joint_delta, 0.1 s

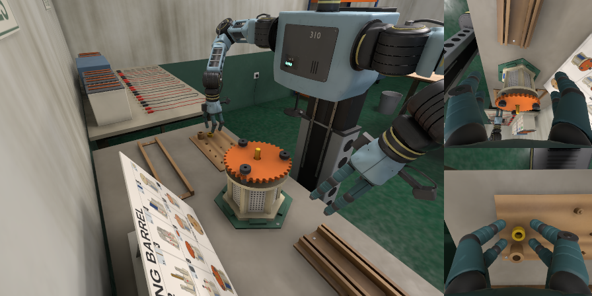R joints 89 93 -129 134 -121 62 139, 269 -329 52, 0 0 -100, 0 100 0, 37, tips 19 -26 131, 19 26 131, -19 26 131, -19 -27 131. L joints 84 109 -91 130 -70 71 26, 318 330 215, 7 -42 -91, 98 17 0, 112, tips 19 66 131, 19 -66 131, -19 -66 131, -19 66 131. Torso joints 736. Base. Camera 704 511 538, -42 -73 -54, -86 50 -1

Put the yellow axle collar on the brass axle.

R476458482470472458538501t500500500i500500500m500500500r500500500 Lt500499500i500500500m500500500r500500500 B500500500
